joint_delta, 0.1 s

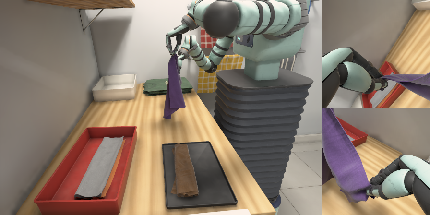R joints 18 20 -22 132 61 -106 80, 388 -67 984, -5 45 -89, 99 14 1, 0, tips 12 35 105, 18 41 105, 3 40 105. L joints 82 49 -60 131 101 -135 131, 423 98 1129, 13 17 -98, -99 9 -12, 0, tips 14 -33 105, 16 -42 105, 3 -36 105. Torso joints 313. Base. Camera 493 907 1258, -1 -90 -43, -100 3 -5

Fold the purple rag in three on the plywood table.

R557516504515566384574500t503522490i498485493m501495497 L468519531521491507489500t501479491i500514493m501504497 B500500500
